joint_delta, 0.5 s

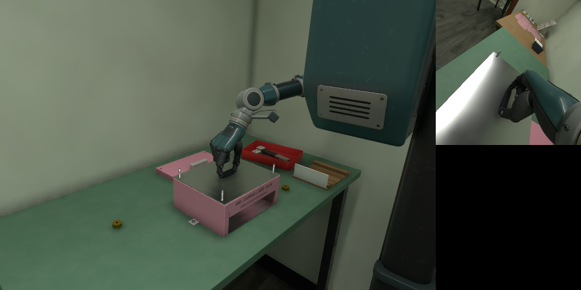R joints 54 54 -82 114 84 -47 -38, 395 -64 918, 0 0 -100, 4 100 0, 28, tips 15 16 124, 14 75 125, 7 43 66, -10 40 59, -21 38 54. Torso joints 806. Camera -114 592 1322, 60 -71 -36, -76 -65 3

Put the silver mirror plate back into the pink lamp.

R507503505507505492505510t500493500i500508500m500500501r500500501l501500500
